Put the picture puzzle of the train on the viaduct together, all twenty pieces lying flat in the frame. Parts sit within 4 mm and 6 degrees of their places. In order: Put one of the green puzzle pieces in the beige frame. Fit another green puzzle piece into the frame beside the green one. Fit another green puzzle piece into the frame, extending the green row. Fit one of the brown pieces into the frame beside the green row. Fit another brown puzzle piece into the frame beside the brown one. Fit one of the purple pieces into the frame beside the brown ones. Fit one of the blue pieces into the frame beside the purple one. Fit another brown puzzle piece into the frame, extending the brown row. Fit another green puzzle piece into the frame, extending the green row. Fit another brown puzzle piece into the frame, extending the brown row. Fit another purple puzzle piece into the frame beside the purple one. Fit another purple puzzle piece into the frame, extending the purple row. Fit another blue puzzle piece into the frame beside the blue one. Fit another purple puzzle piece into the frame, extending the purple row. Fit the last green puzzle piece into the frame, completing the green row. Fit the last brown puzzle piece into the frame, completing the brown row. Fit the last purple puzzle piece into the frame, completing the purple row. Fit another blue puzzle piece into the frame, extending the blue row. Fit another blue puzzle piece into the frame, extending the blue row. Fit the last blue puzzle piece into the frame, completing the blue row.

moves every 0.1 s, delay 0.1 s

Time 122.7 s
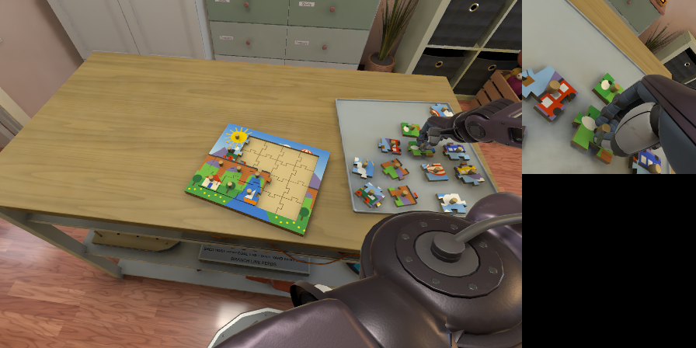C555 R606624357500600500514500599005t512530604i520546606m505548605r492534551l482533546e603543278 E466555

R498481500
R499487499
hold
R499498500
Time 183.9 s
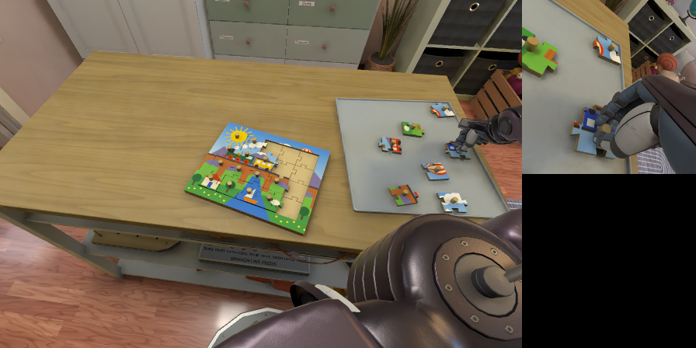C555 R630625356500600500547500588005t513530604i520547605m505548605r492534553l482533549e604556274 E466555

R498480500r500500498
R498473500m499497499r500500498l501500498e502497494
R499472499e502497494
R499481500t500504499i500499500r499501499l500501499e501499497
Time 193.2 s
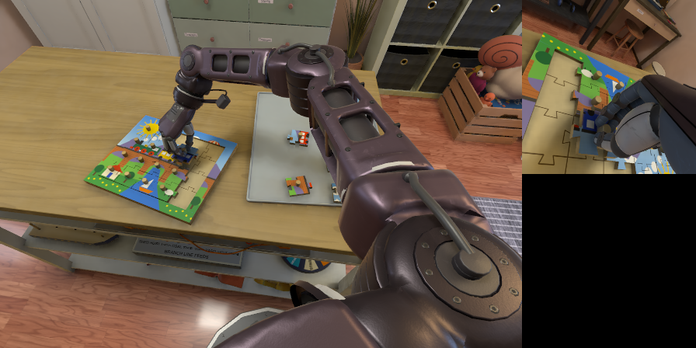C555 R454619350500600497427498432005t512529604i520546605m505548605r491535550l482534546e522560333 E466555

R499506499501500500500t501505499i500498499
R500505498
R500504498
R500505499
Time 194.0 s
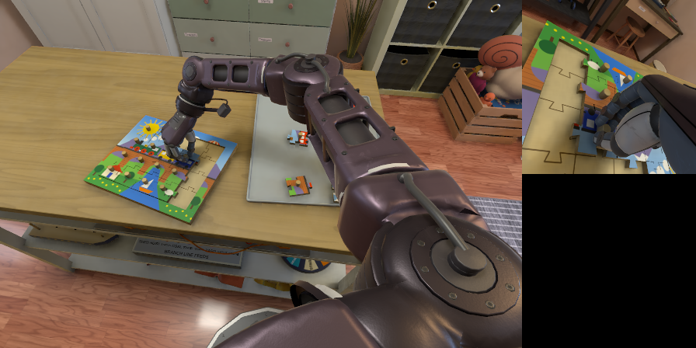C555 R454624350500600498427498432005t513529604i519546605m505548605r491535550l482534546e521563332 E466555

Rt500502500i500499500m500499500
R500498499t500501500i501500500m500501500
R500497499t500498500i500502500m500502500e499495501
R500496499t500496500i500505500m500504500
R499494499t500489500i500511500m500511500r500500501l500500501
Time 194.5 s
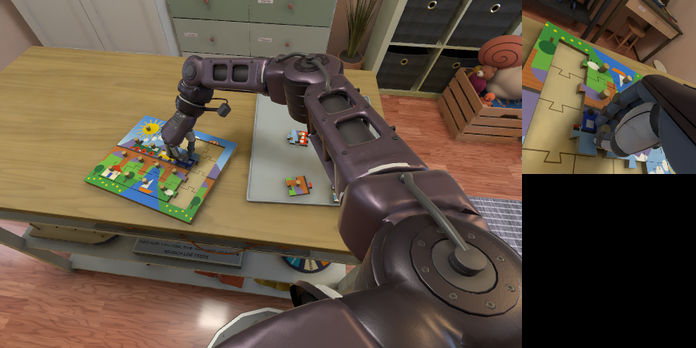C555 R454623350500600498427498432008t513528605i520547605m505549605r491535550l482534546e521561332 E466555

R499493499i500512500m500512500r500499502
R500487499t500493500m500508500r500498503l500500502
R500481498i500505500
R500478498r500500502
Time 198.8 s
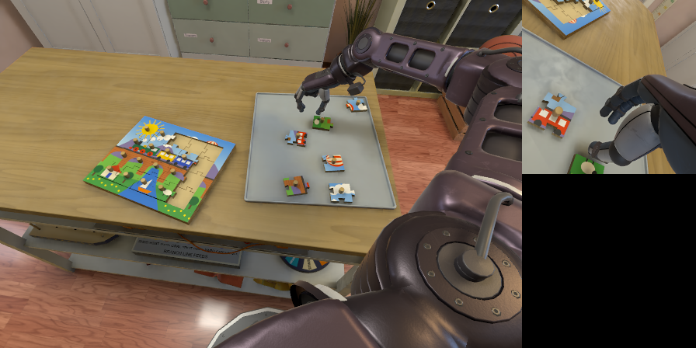C555 R536613380500600499409500541030t512518605i520561605m505560606r492533555l482533550e581553314 E466555

R525511509501512499500
R514511505501508499500
R505509502500505500500
R501505500
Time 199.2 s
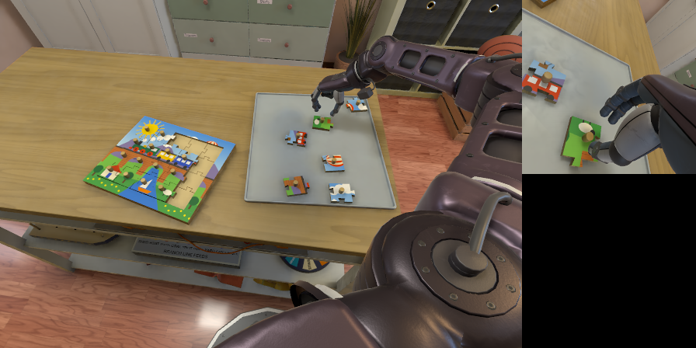C555 R545617383500600500416500555030t512518605i520561605m505560606r492533555l482533550e583554312 E466555

hold
hold
hold
R499504499t500506500i500496500m500494500
R499510499
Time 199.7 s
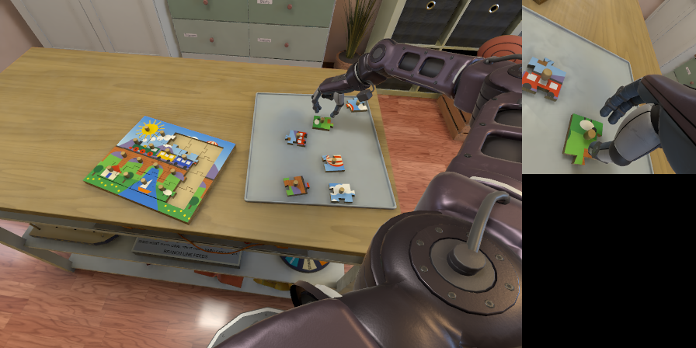C555 R545618384500600500417500556030t512518605i520561605m505560606r492533555l482533550e583554312 E466555

R499514499i500496500m500494500
R499515499t500505500i500496500m500494500
R499512499t500504500i500496500m500494500
R499508499t500505500i500496500m500494500
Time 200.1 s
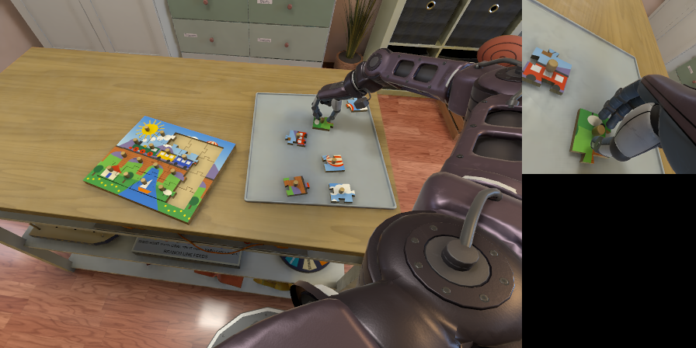C555 R545625383500600500417500556015t513525605i520555605m505551606r492533555l482533550e581556313 E466555

R499504499t500505500i500496500
Rt500505500i500496500
Ri500496500
Rt500502499i500499500m500498499l501500500
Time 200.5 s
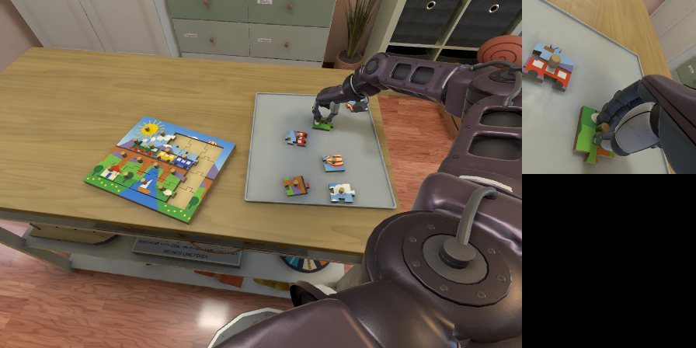C555 R545626384500600500417500556007t513529605i520550605m505548606r492533555l482533550e581556314 E466555

Rt500505498i500499499m500496498r500501499l501500499
R499499499r500500498l501500498
R499496499t500506498i500498499m500496498r500500497
R500491499t500505499m500496499l500500498
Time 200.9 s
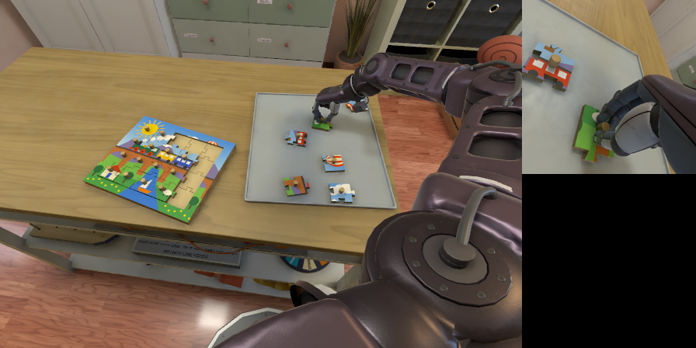C555 R545626383500600500417500556005t513531604i520550605m505547605r492534554l482533548e581556313 E466555

R500485499r500500498l500500498
R499480499r500501498
R499480499l500501499
R499483499t500504499m500497499
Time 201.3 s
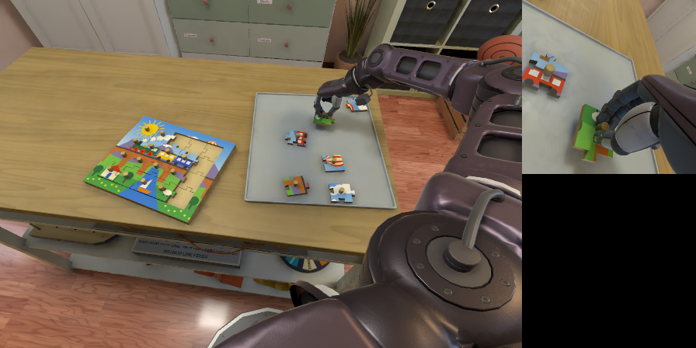C555 R545620384500600500417500556005t513531605i520550605m505547606r492534551l482533546e582555312 E466555

R500490499
hold
R499499499
hold
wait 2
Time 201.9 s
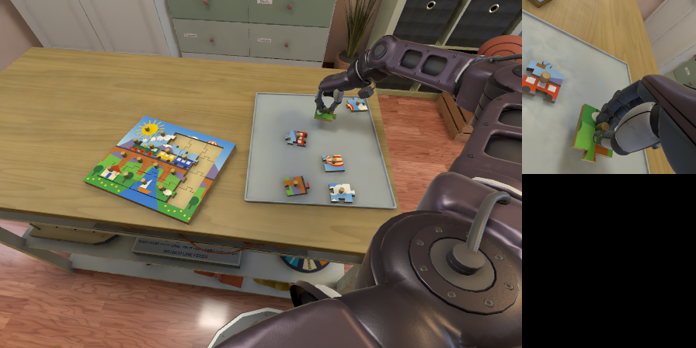C555 R545616383500600500417500556005t513531605i520549605m505547606r492534551l482534546e583554312 E466555

hold
R498500499
hold
hold
R499499499
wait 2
R498496498500499500500
R495493496500497500500
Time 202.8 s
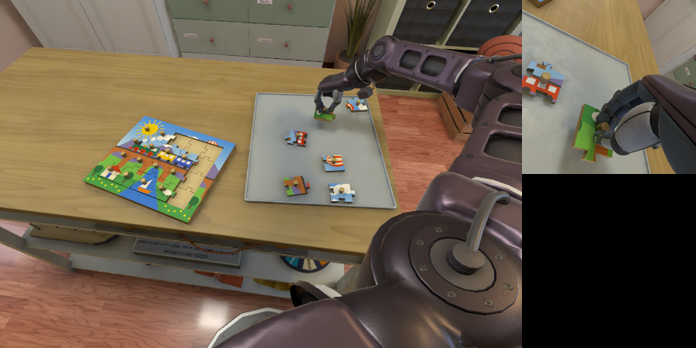C555 R545617383500600500417500556005t513531605i520549605m505547606r492534551l482534546e583554312 E466555

R489490492501494500500
R482490487501491499500
R473492481500487499500
R465494476500484500500
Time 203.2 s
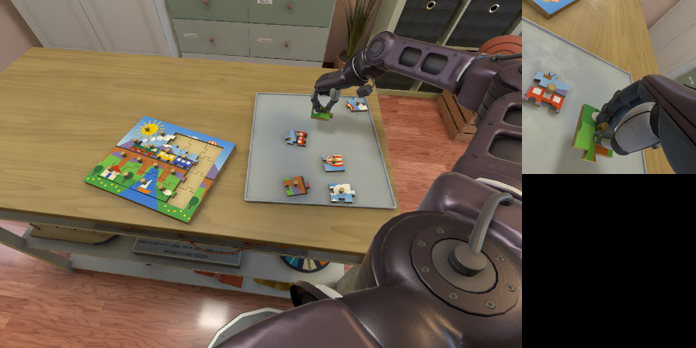C555 R541614381500600501413500549005t513531605i520549605m505547606r492534551l482534546e584553311 E466555

R459496472500482500500
R456498469500480500500
R453499468500479500500
R452499468501479500500
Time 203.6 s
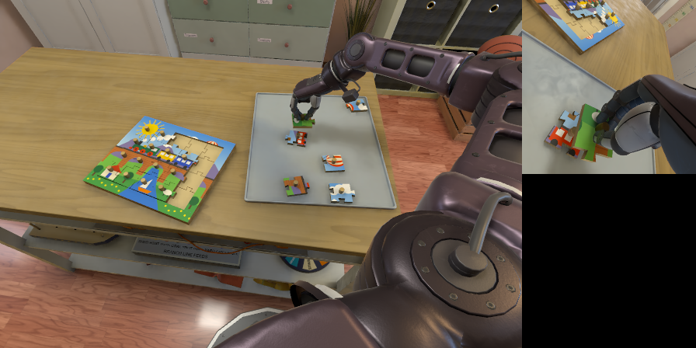C555 R526612371501600501404501527005t513531605i520549605m505547606r492534551l482534546e583553312 E466555

R453499468501479500500
R454500467500479500500e483500514
R453500467500479500500
R452499468500479500500
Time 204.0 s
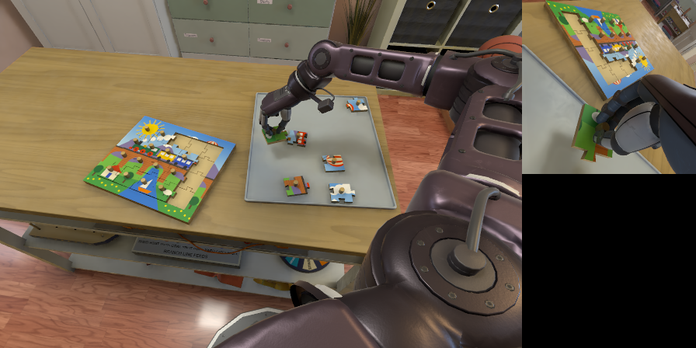C555 R504612356501600502400501494005t513531605i520549605m505546606r492534551l482534546e575554319 E466555

R452499467500479500500
R454499468500479500500
R454500468501479501500e466501517
R453500468501479501500
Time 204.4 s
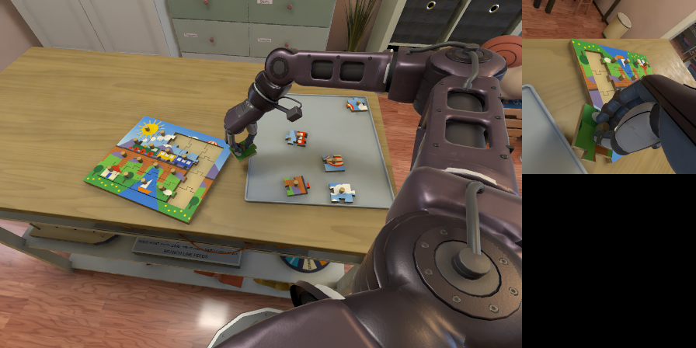C555 R488612346500600503405501468005t513531605i520549605m505546606r492534551l482534546e566555324 E466555

R454499468501480500500i499499500m500496498
R454500468500480500500
R457502469500481500500
R461504473500482501500
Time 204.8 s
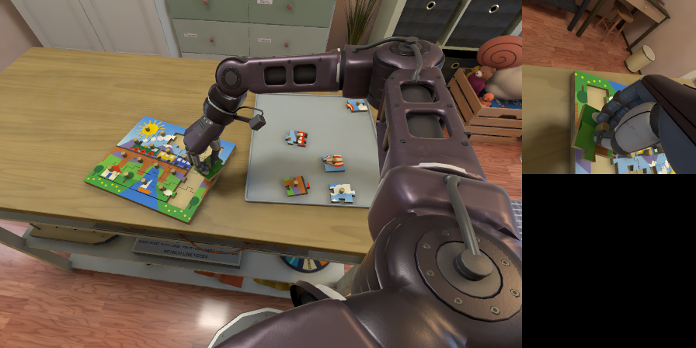C555 R469612333499600504418501443005t513531605i520550605m506546606r492534551l482534546e549556331 E466555

R469506478501485501500e465505504
R477508484501489501500e473504502
R486508489500493500500
R493507494500496500500
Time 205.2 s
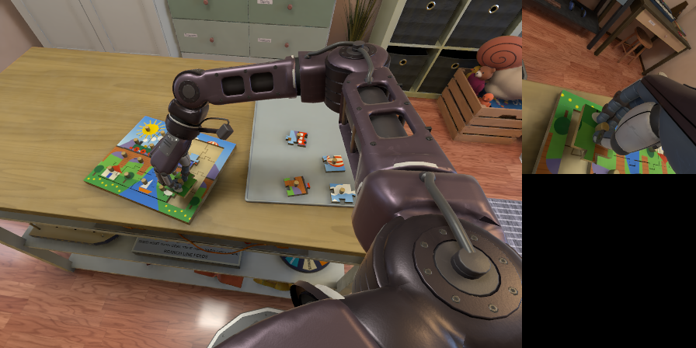C555 R456615325498600504432501426005t513530605i519550605m506546605r492534551l482534546e535559333 E466555

R498504497500498500500
hold
R500500499
hold
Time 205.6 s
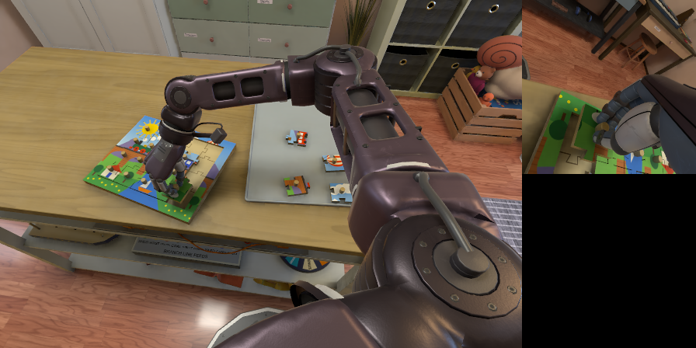C555 R454617323498600503435501424005t513530605i519550605m506546605r492534551l482534546e532560333 E466555

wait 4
R501499499
hold
hold
hold
R499504499499498500500
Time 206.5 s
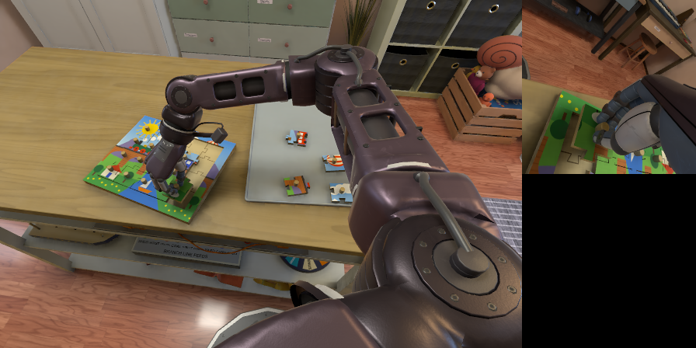C555 R454616323498600503435501424005t513530605i519550605m506546605r492534551l482534546e532560333 E466555

R499508499498497500500
R499511499
R500511499
R500509498500499500500
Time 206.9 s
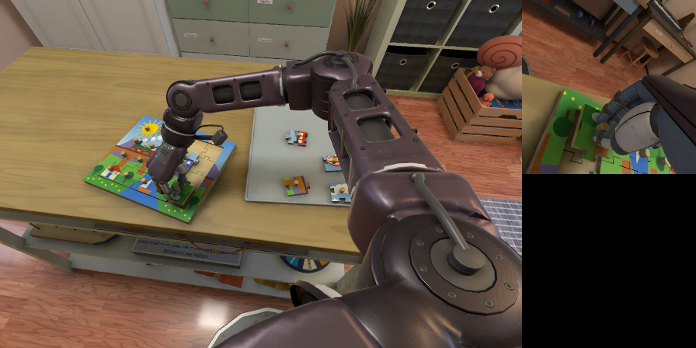C555 R454620323498600501437499422005t513530605i519550605m506546605r492534551l482534546e531563333 E466555

R500506498t499505499i500499500
R499505499
R500505499
R500505499
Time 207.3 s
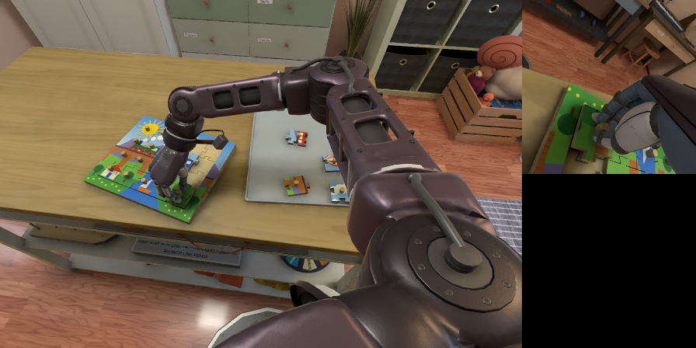C555 R454623323498600501438499421005t513531605i520550605m506546605r492534551l482534546e530564332 E466555

R500504498500501500500
Rt499503499m499498499
Ri500499500r500500501l500499501
Rt499502499i501500500m500499499
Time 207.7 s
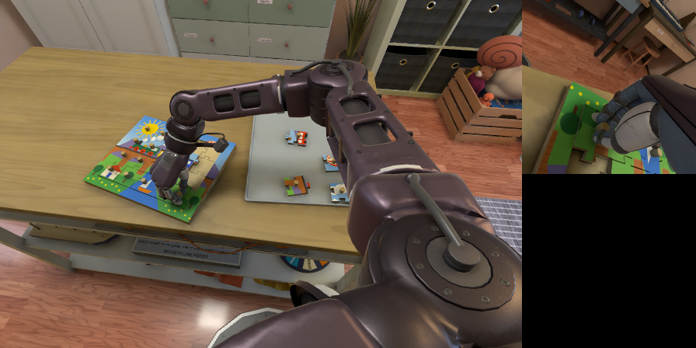C555 R454624323498600501437499422005t513531605i520550605m505546606r492534551l482534546e530565332 E466555

Rr500500502l500499502
Ri500499499
Rt500501500i499500500m500499500
R500499499t500500501m499500500r500500499l500500499
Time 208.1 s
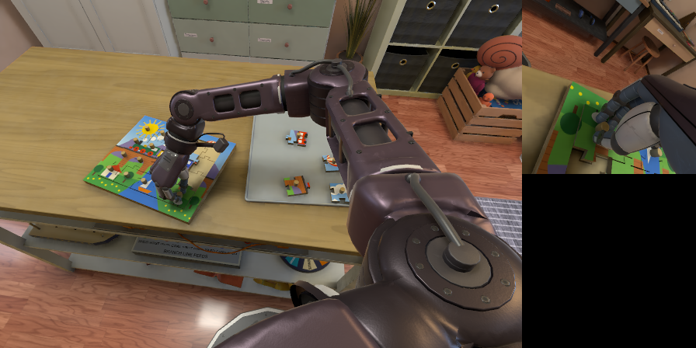C555 R454624323498600501437499422006t513530605i520550605m506547605r492534553l482533548e531565332 E466555

R500498499t500498500i500502500m500502500
R500497499t500496500i500504500m500504500
R499494499t500490499i500510500m500512500r500500501l500500501
R500491499t500489499m500512500
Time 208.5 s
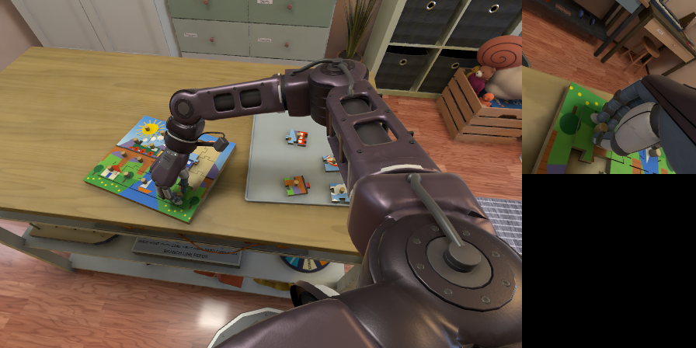C555 R454623323498600501437499422011t513528605i520553605m505550606r492534552l482533547e531565332 E466555

R503486499500502500500r500500502
R508479500500505500500t500496500r500500502l501500501e513485502
R519476501500510499500l501500501
R535479503500515499500r500500502l501500501
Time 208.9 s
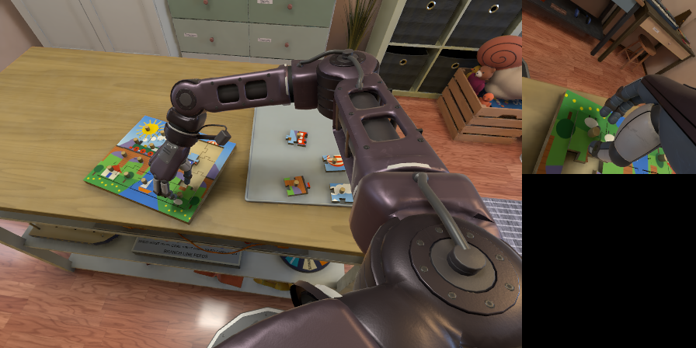C555 R456617324498600501434499425030t513518604i520561605m505561606r492534554l482533548e533562333 E466555

R549486504500519499500l500500501
R556492506500520500500l500500501
R559497506499521500500
R559499506499521499500
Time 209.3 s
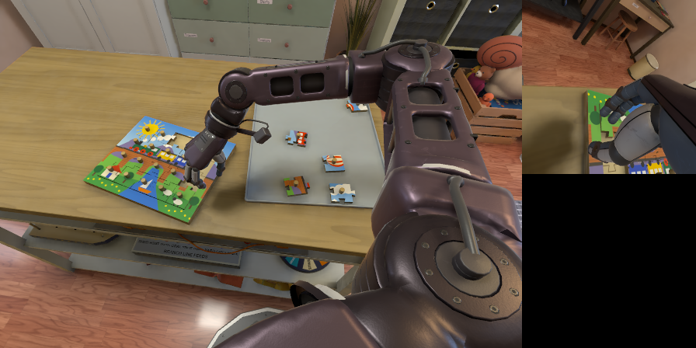C555 R479612326498600502415499448030t513518605i520561605m505561606r492534555l482533550e561556327 E466555

R560499506499521499500
R559500506500521499500
R558502506499520499500
R555504506499519499500
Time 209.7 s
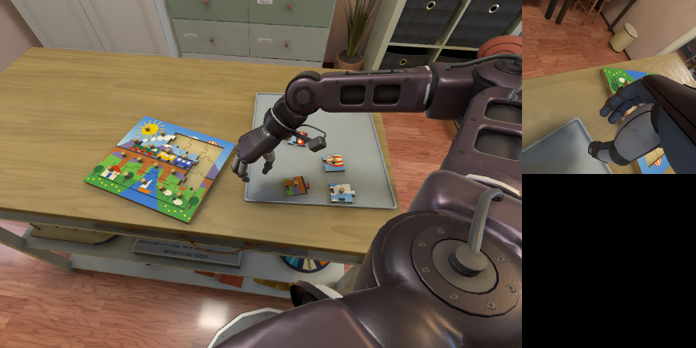C555 R500612328499600501404500472030t513518605i520561605m505561606r492534555l482533550e579554315 E466555

R549507505499517499500
R539510504500515499500
R525512503500511500500
R513512502500507500500
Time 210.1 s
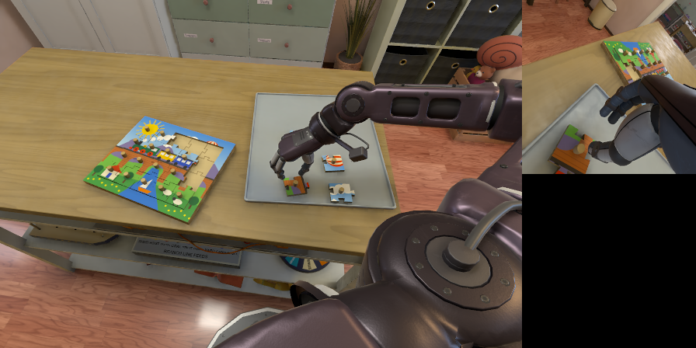C555 R519615330500600500400500494030t513518605i520561605m505561606r492534555l482533550e593551300 E466555

R504509500
R500504500500501499500
R499501500
hold
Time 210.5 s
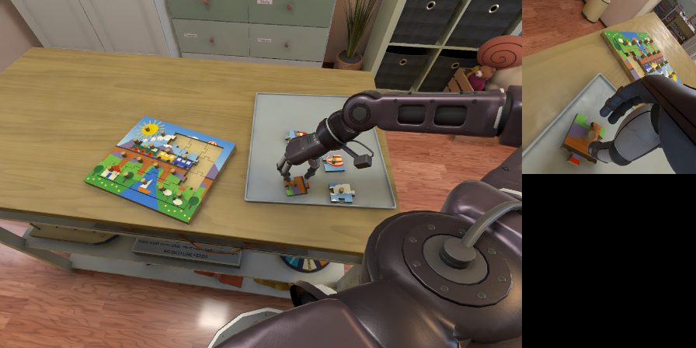C555 R521618330500600500400500499030t513518605i520561605m505561606r492534555l482533550e595550298 E466555

hold
hold
hold
R498500500
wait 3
R499505499t500505500i500495500m500494500
R499510499
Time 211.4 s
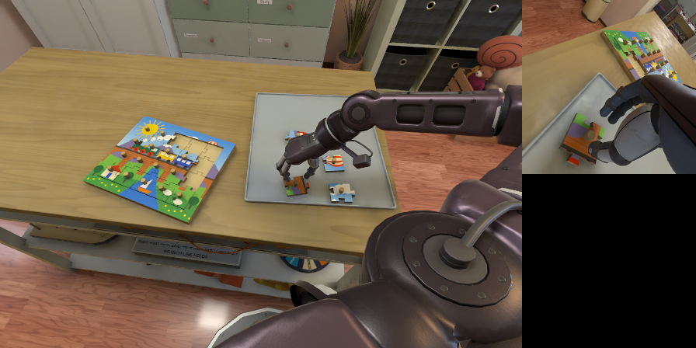C555 R521619331500600500400500499030t513518605i520561605m505561606r492534555l482533550e594551299 E466555

R499514500t500505500i500495500m500494500
R498515500t500505500i500494500m500494500
R498513500t500504500i500495500m500494500
R499509499t500505500i500494500m500494500
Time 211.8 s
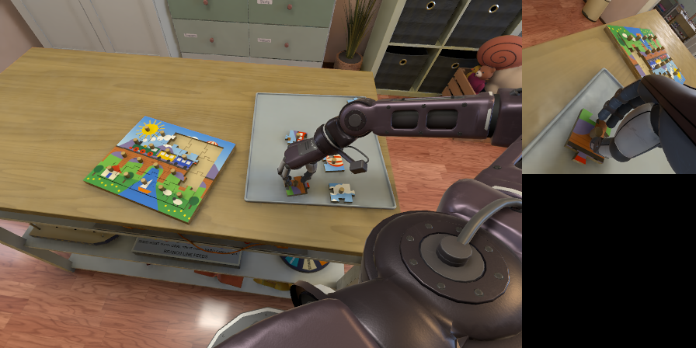C555 R520624331500600500400500499016t513524605i520554606m505553606r492534555l482533550e593552301 E466555

R500504499t500505500i500494500
Rt500505500i500496500
Rt500504499i500498499m500497499
Rt500506498i499497499m500495498r500500498l500500498
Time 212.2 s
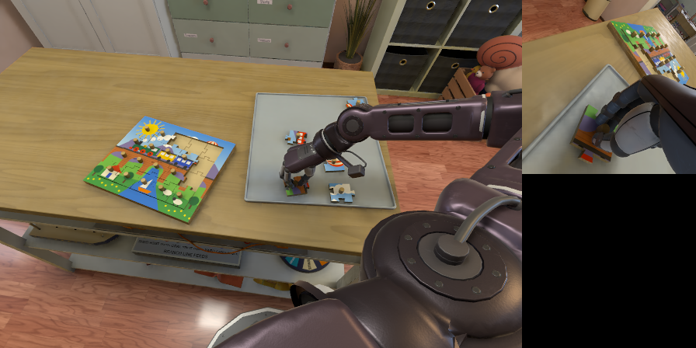C555 R521626331500600500400500499007t513529605i520548606m505548606r492534555l482533550e593552301 E466555

hold
Rt500506498i499496499r500500497
R499496500l501500498
R499492500i500497499r500500498
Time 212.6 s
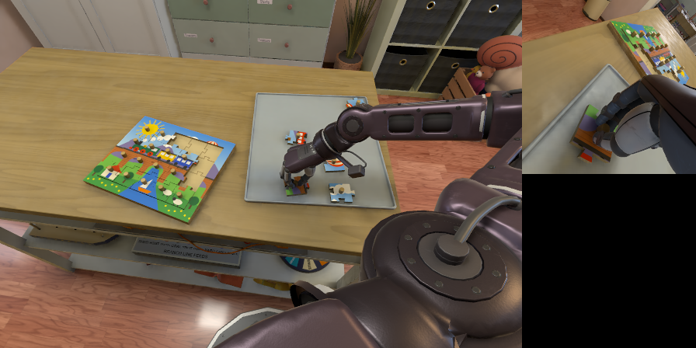C555 R521626330500600500400500499005t513529604i520547605m506547605r492534553l482533548e593552301 E466555

R499486499r500500498l500501498
R499481499
R499481499
R499484499r500501499l500500499
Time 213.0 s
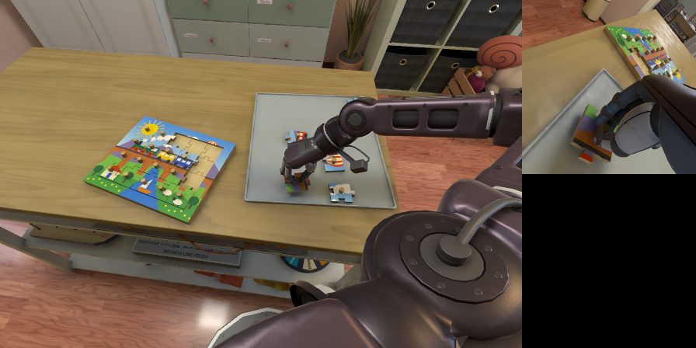C555 R521621331500600500400500499005t513530604i520547605m506547605r492534551l482534546e594551299 E466555

R499490500e502501496
Re501502497
hold
R499500499
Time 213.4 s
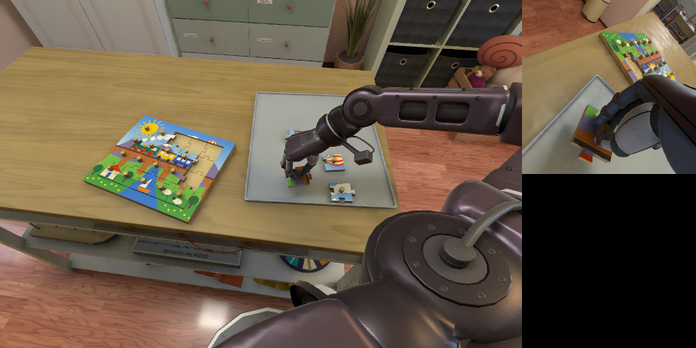C555 R521616331500600500400500499005t513530604i520547605m506547605r492535550l482534545e595550298 E466555

hold
hold
R498497500500499500500
R495494500500497500500
R489492500500494500500
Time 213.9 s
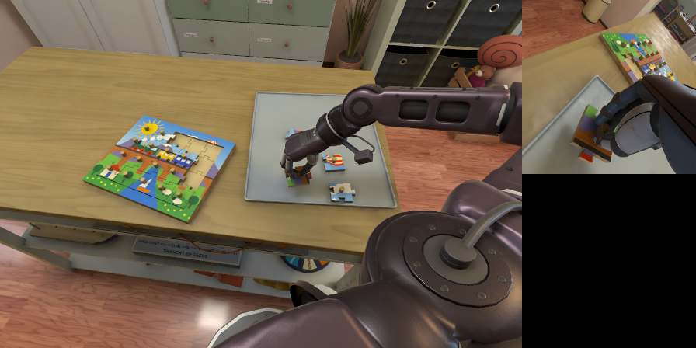C555 R520615331500600500400500498005t513530604i520547605m506547605r492535550l482534545e595550298 E466555

R481491500500491500500
R472492501500487500500
R465494502500484500500e476505530
R459496502500482500500e468503536
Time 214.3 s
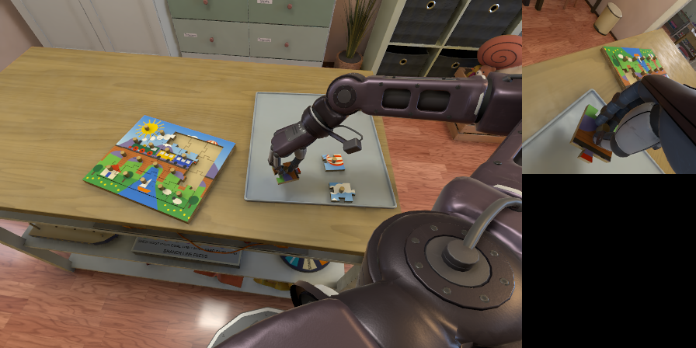C555 R510612331500600500402500480005t513530604i520547605m506547605r492535550l482534545e588552307 E466555

R455498502500480500500
R453499502500479500500
R452500502500479500500
R452500501501479500500
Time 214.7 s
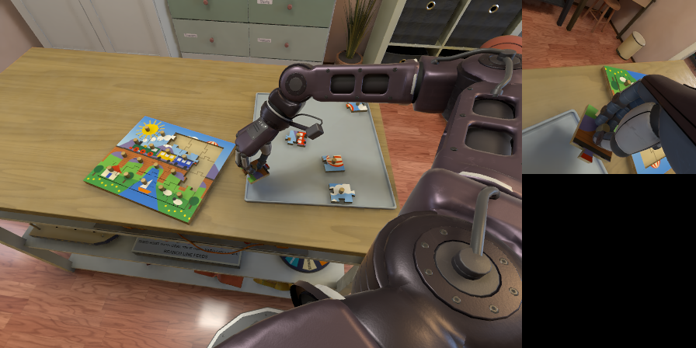C555 R494612332500600500410500457005t513530604i520547605m506547605r492535550l482534545e576554318 E466555

R452499501501479500500
R453500501500479501500e444503522
R454501501500479501500
R457502501500481500500
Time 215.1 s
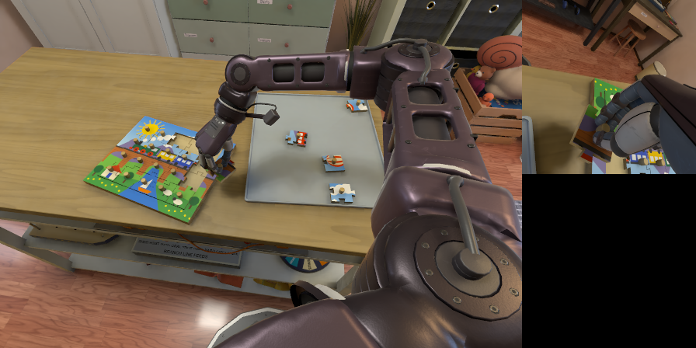C555 R475612333500600500427500432005t513530604i520547605m506547605r492535550l482534545e555556329 E466555

R461504501500483500500
R469507500500486500500
R477509500501488500500
R487508500501492500500
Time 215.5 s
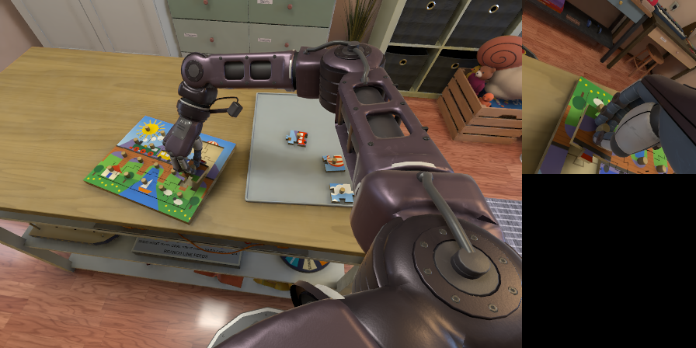C555 R461615334500600499444499417005t513530604i520547605m506547605r492535550l482534545e534559333 E466555

R494506499501495500500
R498503499
hold
hold
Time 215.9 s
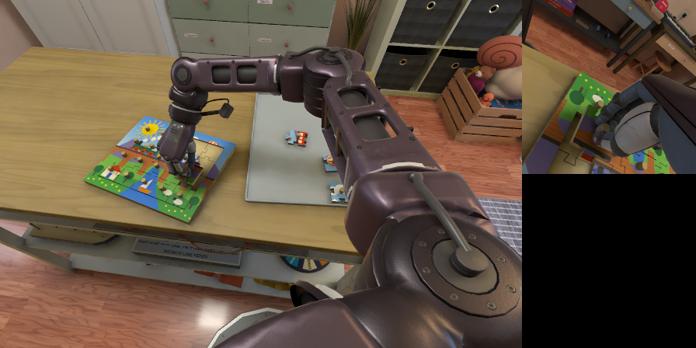C555 R459617334500600500449500414005t513530604i520547605m506547605r492535550l482534545e528561333 E466555

hold
hold
hold
R501499498
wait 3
R500504499499500501500
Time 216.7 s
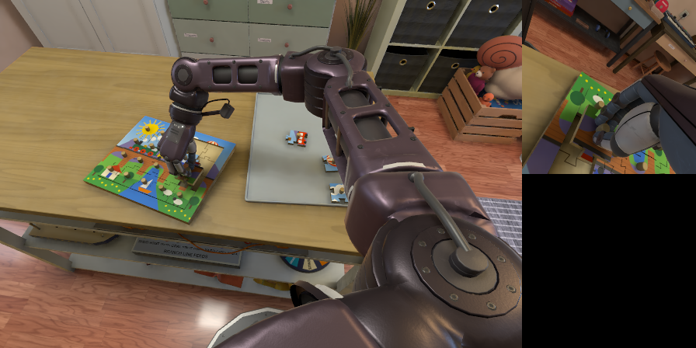C555 R459617334500600500449500414005t513530604i520547605m506547605r492535550l482534545e528560333 E466555

R500508499
R500511499
R499511499
R499509499
